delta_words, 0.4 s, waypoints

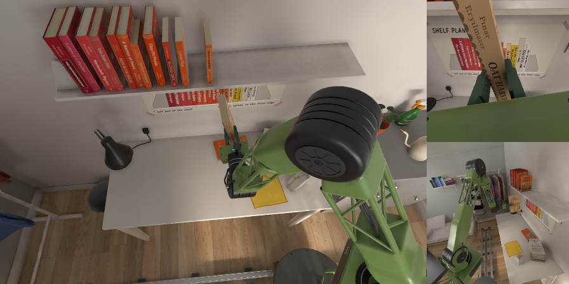R 55 783 518, -13 0 99, 96 -25 12, 27. Base. Camera 2093, -1 87 50, 100 2 0

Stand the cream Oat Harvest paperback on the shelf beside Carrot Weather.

R left 12 up 149 tipnear 1 cw 1 tipleft 9 close 11 B500500500
